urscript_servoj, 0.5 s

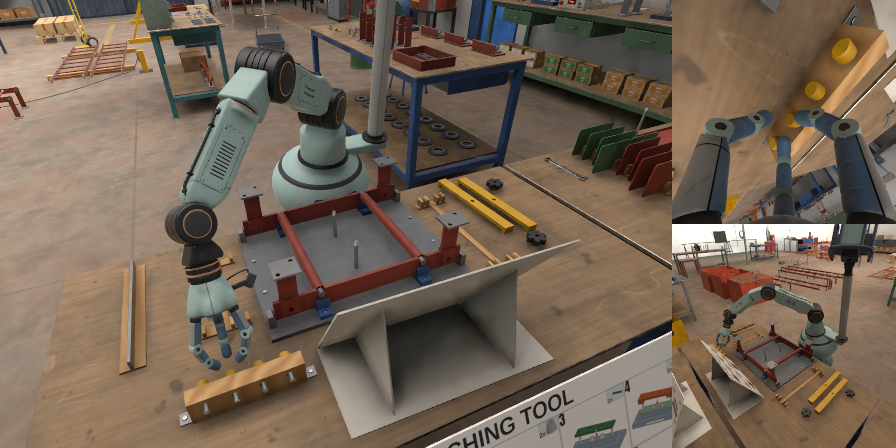R joints 42 50 71 40 38 -70, 571 -415 61, 48 0 -88, 88 1 48, 31, tips 0 -24 147, 20 12 146, -20 12 147. Torso joints 279. Base. Camera 1073 -369 676, -76 27 -58, 36 93 -4
servoj([0.7247, 0.8680, 1.2360, 0.7062, 0.6578, -1.2238])
rq_move(200)
set_thumb([0.000, -0.024, 0.147])
set_index([0.020, 0.012, 0.146])
set_middle([-0.020, 0.012, 0.147])
set_torso([0.279])
set_base([0.000, 0.000, 0.0000])

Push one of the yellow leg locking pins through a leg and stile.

servoj([0.7084, 0.9307, 1.1714, 0.7080, 0.6524, -1.2093])
rq_move(199)
set_thumb([0.000, -0.023, 0.147])
set_index([0.020, 0.012, 0.147])
set_middle([-0.021, 0.011, 0.147])
